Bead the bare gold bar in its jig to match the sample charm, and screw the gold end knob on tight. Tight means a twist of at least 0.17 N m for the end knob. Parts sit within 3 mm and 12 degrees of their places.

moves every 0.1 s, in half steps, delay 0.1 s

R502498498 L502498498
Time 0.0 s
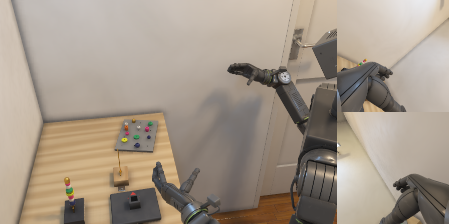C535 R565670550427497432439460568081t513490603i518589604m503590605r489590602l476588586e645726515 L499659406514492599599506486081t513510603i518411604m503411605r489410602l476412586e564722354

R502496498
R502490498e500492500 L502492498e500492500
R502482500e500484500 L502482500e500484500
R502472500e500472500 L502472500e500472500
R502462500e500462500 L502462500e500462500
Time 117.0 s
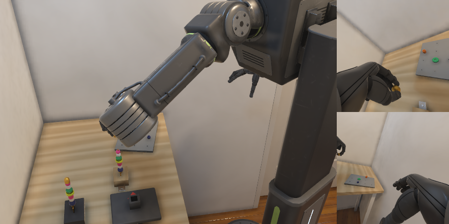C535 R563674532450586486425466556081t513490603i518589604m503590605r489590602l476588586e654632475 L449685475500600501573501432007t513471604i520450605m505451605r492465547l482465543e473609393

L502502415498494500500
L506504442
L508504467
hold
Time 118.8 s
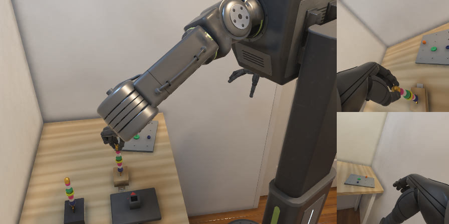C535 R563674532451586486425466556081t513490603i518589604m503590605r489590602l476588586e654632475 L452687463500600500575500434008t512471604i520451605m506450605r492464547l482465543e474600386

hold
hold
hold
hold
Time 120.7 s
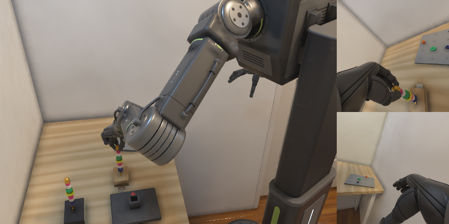C535 R563674532451586486425466556081t513490603i518589604m503590605r489590602l476588586e654632475 L452688464500600500575500434008t514471604i520450605m505451605r492464547l482465543e489614382

L500500500e624598533
L502500500500510500500e596574532
L502500500500538500500t500488497e524516504
L502500500500564500500
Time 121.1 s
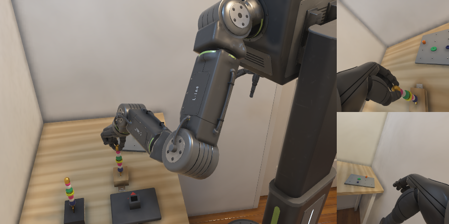C535 R563674532450586486425466556081t513490603i518589604m503590605r489590602l476588586e654631475 L452688464500600500575500434008t514471604i520450605m505451605r492464547l482465543e507628385

L498500500500578502500
L498500500500582500500
L500500498500580500500
L500498498500580500500
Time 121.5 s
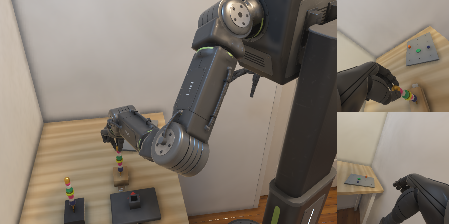C535 R563674532450586486425466556081t513490603i518589604m503590605r489590602l476588586e654632475 L452688464500600500548500412008t513471605i520450605m505451605r492464547l482465543e497620382

L499498496500578500500e377390530
L495498495500578500500
L495498495500582500500
L496496497500590500500
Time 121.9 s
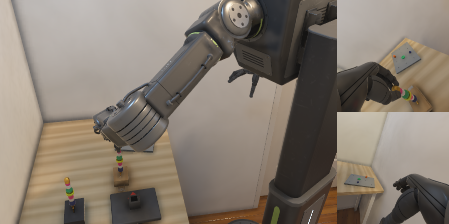C535 R563674532451586486425466556081t513490603i518589604m503590605r489590602l476588586e654632475 L452688463500600499508500400007t513471605i520450605m505451605r492464547l482465543e478603385

L500496500502602498500
L502496502502598498500
L501496504502572498500
hold
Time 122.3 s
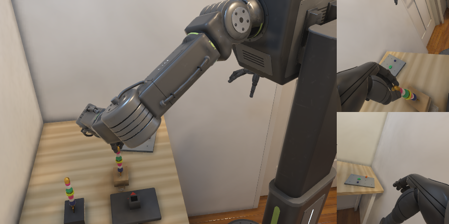C535 R563674532450586486425466556081t513490603i518589604m503590605r489590602l476588586e654631475 L451688463500600499460499408007t513471605i520450605m505451605r492464547l482465543e475607390

L502496502500518500500
hold
hold
hold
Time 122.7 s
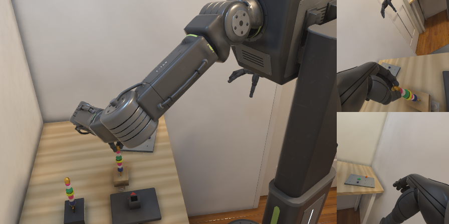C535 R563674532451586486425466556081t513490603i518589604m503590605r489590602l476588586e654631475 L451688463500600500445500417007t513471605i520450605m505451605r492464547l482465543e474610393

L502500500500542500500
L502500502500586500500e472524558
L501500504500624500500t499488496i499507498e451516587
L499498504500638500500e439498599
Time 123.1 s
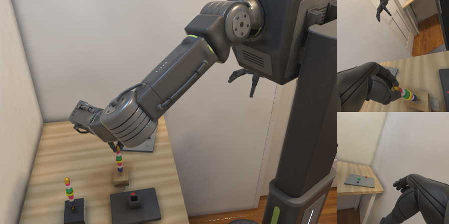C535 R563674532450586486425466556081t513490603i518589604m503590605r489590602l476588586e654631475 L452688463500600500432500426007t513471605i520450605m505451605r492464547l482465543e473611396

L499496504500636500500e428468603
L498496502500628500500e426446603
L498496500498624500500e428430605
L496498497498624500500e437424607
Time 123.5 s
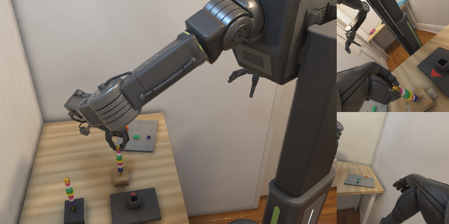C535 R563674532451586486425466556081t513490603i518589604m503590605r489590602l476588586e654632475 L452688464500600501401500488007t512471605i520451605m505451605r492464547l482465543e463609410

L497496495498628502500e447426609
L497496495498636502500e460432603
L497496495498628502500e473446587
L497496495498594502500
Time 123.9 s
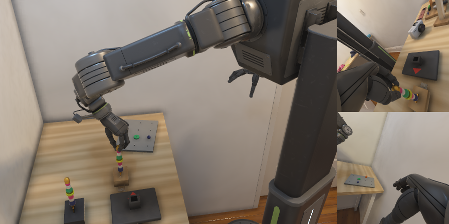C535 R563674533451586486425466556081t513490603i518589604m503590605r489590602l476588586e654632475 L452688465500600501414500552007t512471605i520451605m505451605r492464547l482465543e454598426

hold
hold
hold
hold
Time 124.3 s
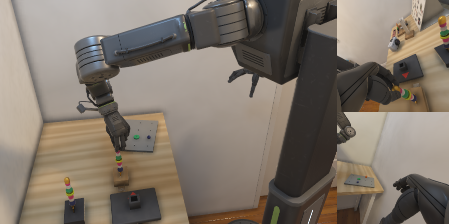C535 R563674533451586486425466556081t513490603i518589604m503590605r489590602l476588586e654631475 L451688464500600500441500581007t512471605i520450605m505451605r492464547l482465543e452594433

L502498500500502500500
hold
hold
L504500499t500492497i499505498m500503499e497492508
L504500499500492500500t500498500i500501500m500501500e496492510
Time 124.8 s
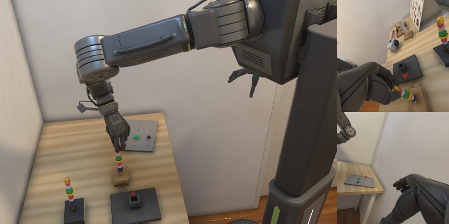C535 R563674533451586486425466556081t513490603i518589604m503590605r489590602l476588586e654631475 L451688464500600500442500582007t512471605i520450605m505451605r492464547l482465543e452594433

L504500499500454500500t500501500i500499500m500499500e499492496
L502500498500408500500t500501500i500498500m500498500
L500500498500372500500t500502500i500498500m500498500
L500500498500352500500t500502500i500497500m500498500e505496434
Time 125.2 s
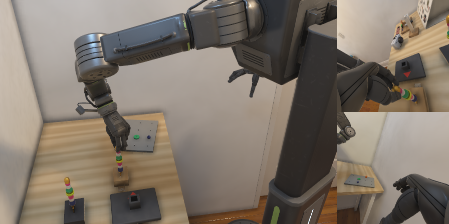C535 R563674533450586486425466556081t513490603i518589604m503590605r489590602l476588586e654631475 L451688464500600500429500571011t512473605i520449605m505449605r492464547l482465543e452593433

L499500496500344500500t500506500i500495500m500495500r500500501l500500501
L500498498500340500500t500504500i500496500m500496500r500501504l501502502
L501498496500340500500r500501503l500502504
L501496496502340500500r500501505l500501503
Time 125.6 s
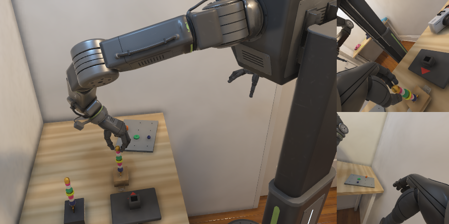C535 R563674533451586486425466556081t513490603i518589604m503590605r489590602l476588586e654632475 L451689464499600500400499500020t512477605i520444605m505445605r492465549l482466544e453593422

L501498496502340500500r500501504
L501496496502340500500r500501504l500500501
L502496498502340498500r500500502l500500501
L503496496502340500500l500500501
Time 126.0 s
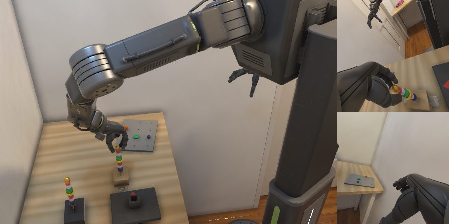C535 R563674532451586486425466556081t513490603i518589604m503590605r489590602l476588586e654632475 L451689464499600499432499427021t512478605i520444605m505444605r492466554l482467547e457589407

L502496498502340500500l500500501
L504496499502346500500l500500501
L504496499502386500500l501500502
L505496495500430500500
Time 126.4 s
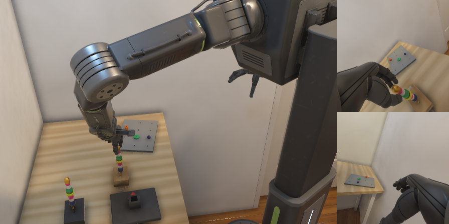C535 R563674532451586486425466556081t513490603i518589604m503590605r489590602l476588586e654632475 L451689464500600500508500400021t512478605i520444605m505444605r492466555l482467548e460585399

hold
hold
hold
hold
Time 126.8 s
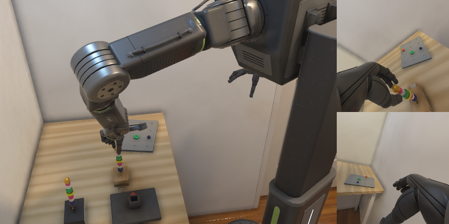C535 R563674532451586486425466556081t513490603i518589604m503590605r489590602l476588586e654632475 L452689463500600500538500407021t512478605i520444605m505444605r492466555l482467550e461585398

Lt501495500i500503500m500503500
L502500502t501494500i500505500m500505500
Lt501497499i500502500m500501500
Lt501488496i499506498m500505498l500500499
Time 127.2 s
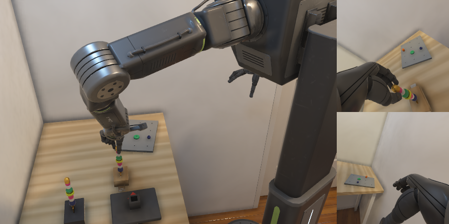C535 R563674532451586486425466556081t513490603i518589604m503590605r489590602l476588586e654632475 L452689463500600500538500407014t513473605i520447606m505447605r492466555l482467550e461585398

L502500500t500499500i500502500m500502500l500501500
Lt500499500m500501500
L502500500500504502500t501490496i499506498m500505498r500500499l500500499
L502500500500526500500t502479491i498510496m500509495r500500497l500500498
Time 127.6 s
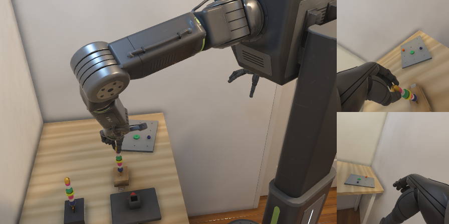C535 R563674532451586486425466556081t513490603i518589604m503590605r489590602l476588586e654632475 L452689463500600500538500407011t513472604i520448606m505449605r492466555l482468550e460585398

L502500502500552500500t501484494i498508497m500507497l501500498
L500498500500574500500t501486495r500500498l501500498
L500498500500596500500r500500498l501500498
L500500498500618500500r500500498l500500498
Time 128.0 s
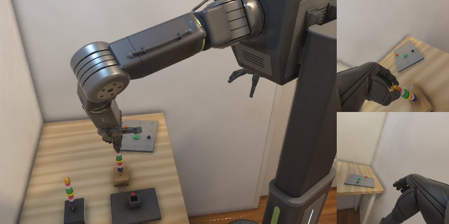C535 R563674532450586486425466556081t513490603i518589604m503590605r489590602l476588586e654632475 L452689464500600500513500401007t513469604i520449605m505450604r492466552l483468547e460585398

L500500500500638500500t501488496i499507498m500505498r500500498l500500498e488534535
L500498500500650500500t500489496r500500498l500500498
L500500500500656500500t500490496i499506498r500500498l500499498
L500500500498658500500t500491497m500504499
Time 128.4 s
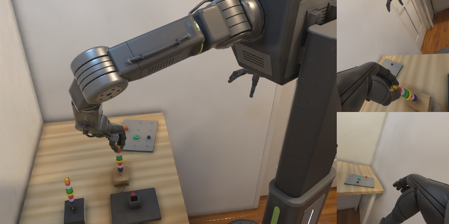C535 R563674532450586486425466556081t513490603i518589604m503590605r489590602l476588586e654632475 L452689464500600501446500416008t513469604i520449605m505450604r492466550l483467545e459589402

L500500500498658500500t500492497i499505498r499499499e476540593
L500498502498658500500t500491497l500499499
L500498502498658500500r500499499e479522602
L499498504498660502500t500489496i499506498m500504498r500499499e481508602
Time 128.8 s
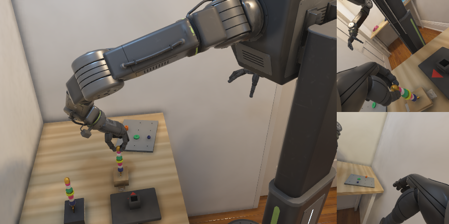C535 R563674532451586486425466556081t513490603i518589604m503590605r489590602l476588586e654631475 L452689464500600501401500483008t513470604i520449605m505450605r491466548l482466543e456595414

L501498504498660502500l500499500e480490606
L499498504498660502500t500488496r500499499e480472608
L499498504498634502500t501487496i499507498m500505498
L500498502498590502500t501487495m500506498e490476559
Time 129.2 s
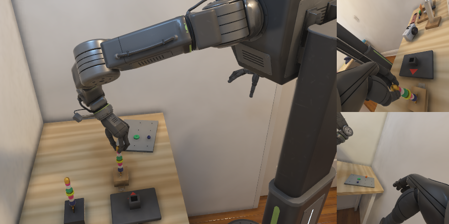C535 R563674533451586486425466556081t513490603i518589604m503590605r489590602l476588586e654631475 L452689464500600501421500561008t513470603i520449605m505450604r492464547l482465543e452595429

L500498500
Lt500489496m500505498
Lt500491497i498506498
Lt500492497i498505498m500504498
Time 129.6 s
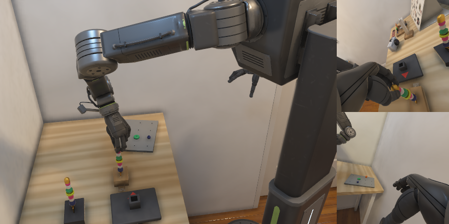C535 R563674533451586486425466556081t513490603i518589604m503590605r489590602l476588586e654632475 L451689464500600500442500581007t513469603i520449605m505450605r492464547l482465543e451592436

Lt500492498
L502498500t500496499i500502500m500502500
Lt500499500i501500500m500500501
L502496498500476500500t500500499i501499500m500499500
L502498498500432500500t500501500i500498500m500498500
